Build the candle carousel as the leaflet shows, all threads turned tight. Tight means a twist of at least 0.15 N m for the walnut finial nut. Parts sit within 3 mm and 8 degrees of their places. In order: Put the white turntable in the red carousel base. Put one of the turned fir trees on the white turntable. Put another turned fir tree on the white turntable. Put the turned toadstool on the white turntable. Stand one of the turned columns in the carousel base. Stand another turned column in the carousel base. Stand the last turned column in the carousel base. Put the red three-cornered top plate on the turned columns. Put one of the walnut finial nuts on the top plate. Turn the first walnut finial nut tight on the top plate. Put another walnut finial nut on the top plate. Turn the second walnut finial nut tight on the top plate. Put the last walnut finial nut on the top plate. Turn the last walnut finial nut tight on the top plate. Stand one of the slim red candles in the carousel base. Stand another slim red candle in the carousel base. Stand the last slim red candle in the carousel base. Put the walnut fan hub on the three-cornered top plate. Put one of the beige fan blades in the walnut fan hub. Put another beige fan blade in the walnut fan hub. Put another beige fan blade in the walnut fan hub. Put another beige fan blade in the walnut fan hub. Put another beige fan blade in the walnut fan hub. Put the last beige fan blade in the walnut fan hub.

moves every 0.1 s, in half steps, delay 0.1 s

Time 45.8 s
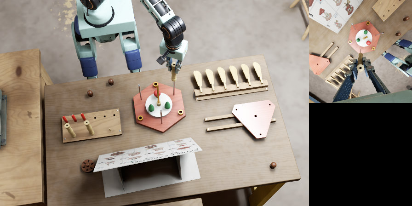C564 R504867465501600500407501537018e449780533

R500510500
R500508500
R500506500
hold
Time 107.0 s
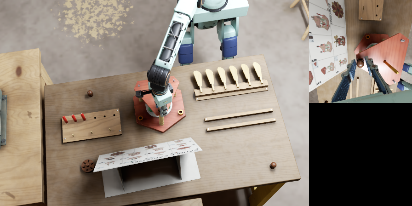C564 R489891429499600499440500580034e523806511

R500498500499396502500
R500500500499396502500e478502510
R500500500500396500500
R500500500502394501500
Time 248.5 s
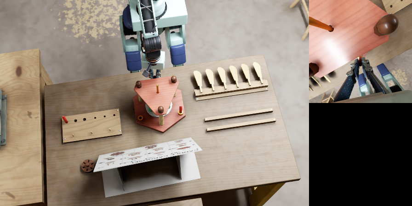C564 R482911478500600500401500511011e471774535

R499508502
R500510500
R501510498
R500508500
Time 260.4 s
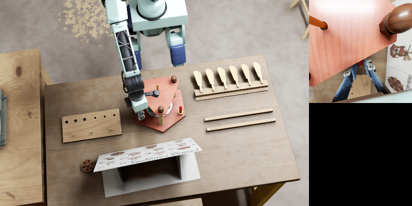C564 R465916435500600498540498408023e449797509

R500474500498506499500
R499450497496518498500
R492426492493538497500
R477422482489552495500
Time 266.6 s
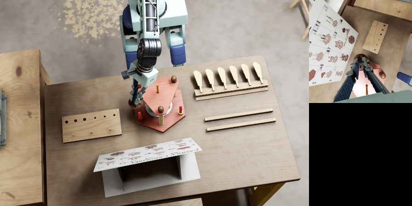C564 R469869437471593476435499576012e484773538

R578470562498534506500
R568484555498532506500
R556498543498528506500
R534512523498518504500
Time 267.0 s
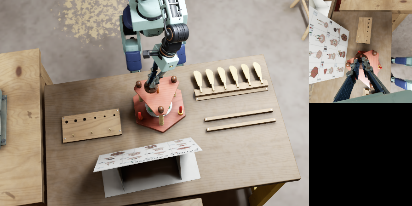C564 R483864449464591481453500588012e486772543

R516522509
R506516502
R502506501
hold
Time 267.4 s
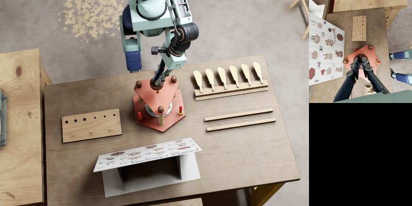C564 R488867452461590483461500592012e488772542

hold
hold
R500502500501500498500
R501506498
R501508498501500498500
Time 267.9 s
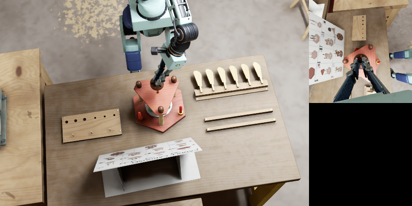C564 R488868452462591483460500592012e488772542

R501510498
R500510500
R500510500
R502510501
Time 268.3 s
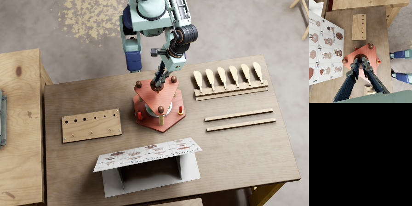C564 R488870452462591484460500592012e488773541

R500512500
R500510500
R500510500
R500508500
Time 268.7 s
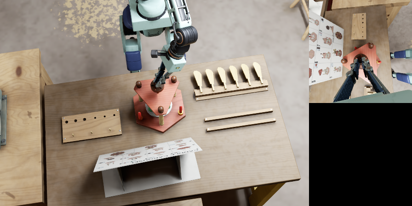C564 R488872452462591484460500592012e489773540

hold
hold
R500500500500500500512
hold
hold
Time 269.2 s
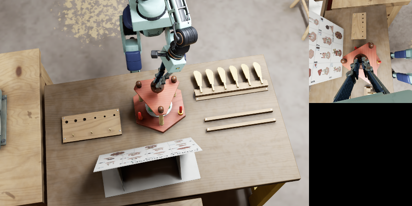C564 R488873452462591484460500592017e489773540

hold
R500498500
R506480502
R513462505501496498500
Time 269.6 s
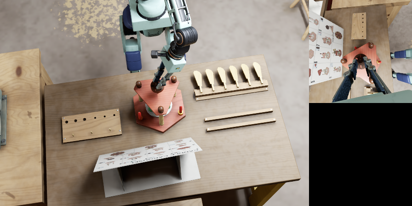C564 R488872452462591484461500592024e489773541

R520460509508478497500
R526472511516458494497
R549504519517450492500
R572536531517450492500
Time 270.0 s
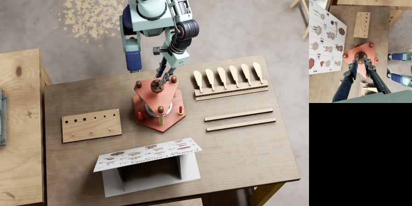C564 R493865454469593483442496581021e487771545

R591558537513454495500
R591564537509462495500
R588570538509462493500
R586574537509458493500
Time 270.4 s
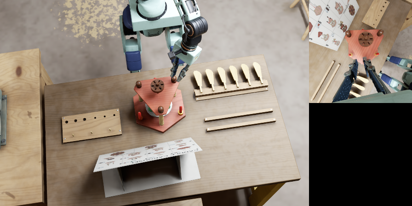C564 R512878462478596483419492558021e490772544

R582580533508452491500
R574584530507448490500
R563590525505446489500
R549592519504446491500
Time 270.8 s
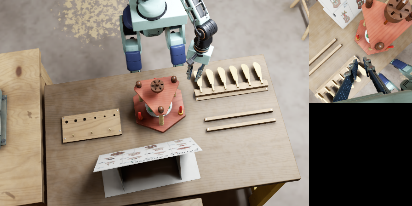C564 R529896469490598482403494523021e495775537

R529584513503452493500
R517572507501460492500
R507552503501472494500
R502534501500484496500
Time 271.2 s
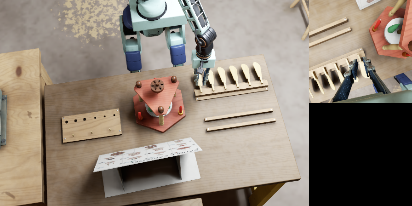C564 R535913472500599483400499490021e497779529

R500518500
R498506499
R498500499500500500500
hold
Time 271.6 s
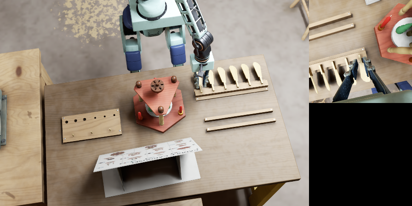C564 R535916472503598483401500486021e497779527

hold
R501518498
R502534496e511516474
R502536496e511518474
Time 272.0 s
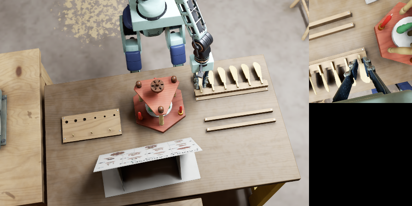C564 R535920471502599483401500486021e498781524

R500528500
R501516503
hold
hold
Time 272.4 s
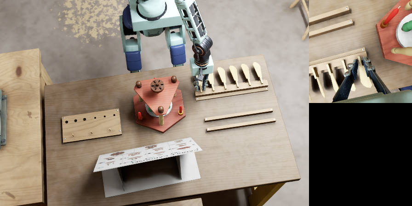C564 R536924471502598483401500485021e500783522

hold
R500500500500500500479
hold
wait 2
R498500499
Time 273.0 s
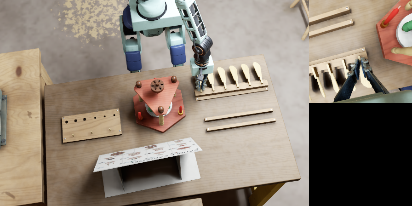C564 R536924471502598483401500485007e500783522

hold
hold
hold
R498478499500498500500
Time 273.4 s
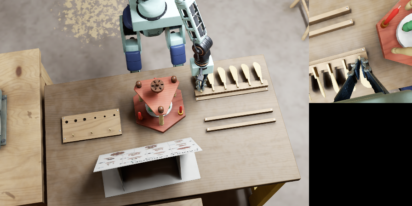C564 R536924471503599483401500485007e500783522

R498450499499494502500
R496420498501480503500
R496402498503464503500
R478390491505452504500
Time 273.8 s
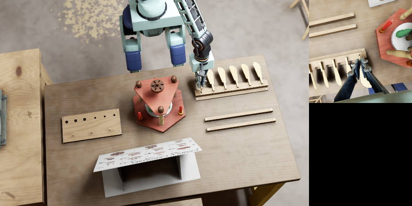C564 R535909471504599484404499471007e492777530

R458388486507448505500
R436400477507448505500
R419414470505448504500
R409424468506450502500
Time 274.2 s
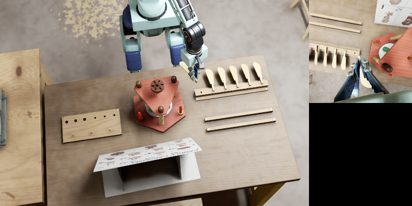C564 R522887466506599489422497437007e482772541

R404424466504450502500
R406428466504450502500
R404428466504450502500
R405428464504452502500
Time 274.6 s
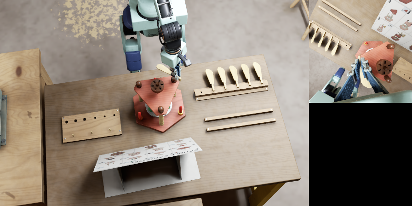C564 R501870459509599494451499413007e477771545

R405430464502450501500
R406444466503446499500
R415470470503444499500
R438514476501446498500
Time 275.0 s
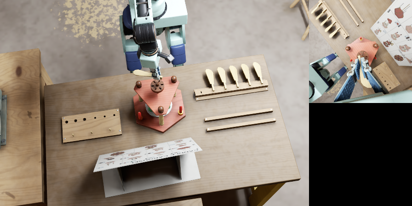C564 R484859452511599498483500401007e473772541

R465548485499454497500
R485554494499468497500e475512476
R496540498500484500500e482508486
R499522502500494500500
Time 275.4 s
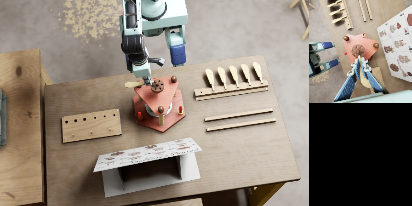C564 R477868450512599502513501401007e466776534

hold
hold
hold
hold
R500502500498500499500
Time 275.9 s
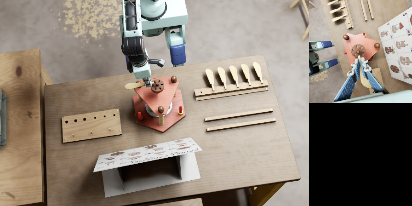C564 R477869450513599502514500401007e465776534

R500502500497500497500
R499504502498500495500
R498508499
R498510499
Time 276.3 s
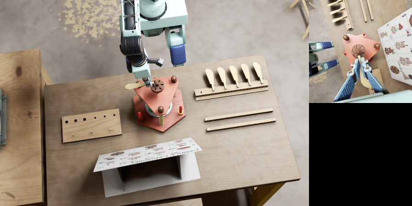C564 R477870450515599501514498401007e465776534

R500510500
R500510500
R500510500
R500510500
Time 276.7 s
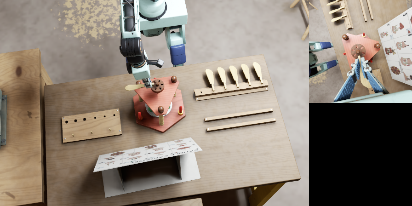C564 R477872450515599501514499401007e465776534

R500510500
R500508500
hold
hold
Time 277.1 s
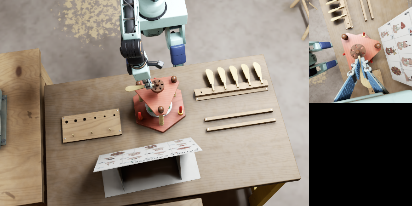C564 R477874450515599501514499401007e464776533

hold
R500500500500500500512
hold
hold
hold
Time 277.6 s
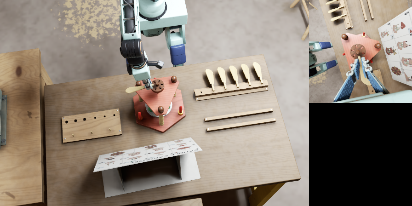C564 R477874450515599501514499401019e464776533

R500488500
R500466500
R506442502
R513424505
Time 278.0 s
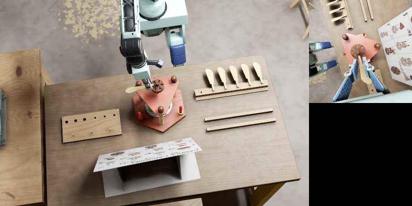C564 R477871450515599501514499401019e465776534

R532440511500512500500
R558482518501538503500
R577524524503554503503
R587554526501556503500
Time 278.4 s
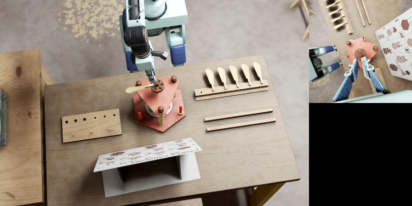C564 R486860453514599498496499400019e472772541

R589568527501556503500
R590572528501556503500
R590570528499556502500
R590572528498558499500
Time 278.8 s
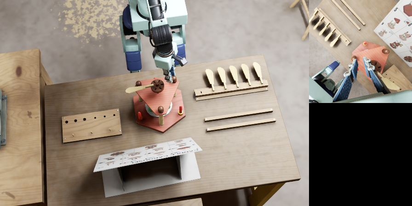C564 R505875459510599494455499410022e477772542

R589570527496558498500
R590572528496556498500
R590570528497556497500
R591570530497556497500
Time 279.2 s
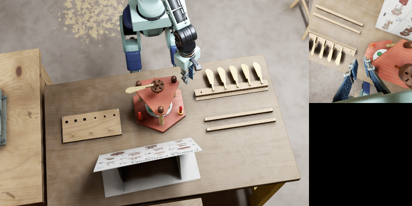C564 R525891465506599489423498436022e484774536

R589568527495554496500
R582568526495548496500
R570566523498542495500
R552558516498538495500
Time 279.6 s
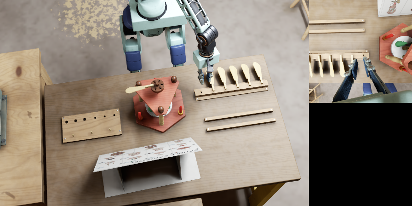C564 R544906471503599485405498470022e496779528

R535550510497528497500
R517538505
R506524502
R498510499
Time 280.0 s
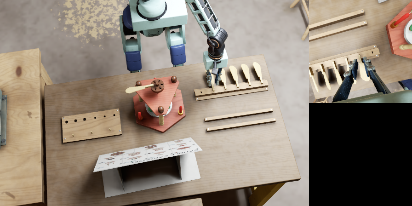C564 R550916473502599483401499485022e504782525

hold
hold
hold
hold
R502516501500502500500
